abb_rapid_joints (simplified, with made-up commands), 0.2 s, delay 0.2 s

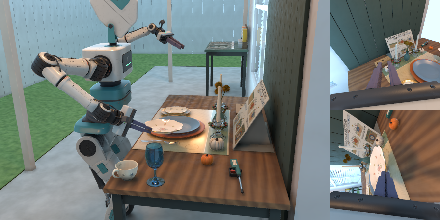R joints 56 120 -97 121 -3 35 -27, 325 -381 131, 62 60 -51, -37 -35 -86, 4. L joints 82 118 -57 118 136 -52 149, 406 411 411, 79 -44 -43, -49 -87 0, 20. Torso joints 331. Base. Camera 611 -1765 679, -14 94 -31, 99 14 -3
T_ROB_R: MoveAbsJ [56.1,119.5,-97.0,120.5,-3.1,35.4,-26.6], v10, fine, tool0;
T_ROB_R: g_MoveTo 3.7;
T_ROB_L: MoveAbsJ [81.7,118.2,-57.5,117.7,135.7,-51.9,148.9], v10, fine, tool0;
T_ROB_L: g_MoveTo 20.1;
Set_torso [331.2];
Set_base [0.0,0.0,0.0];

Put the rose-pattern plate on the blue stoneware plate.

T_ROB_R: MoveAbsJ [47.2,109.9,-80.6,128.0,-11.1,26.3,-14.2], v400, fine, tool0;
T_ROB_R: g_MoveTo 0.0;
T_ROB_L: MoveAbsJ [81.8,118.2,-57.5,117.6,135.8,-51.9,148.8], v10, fine, tool0;
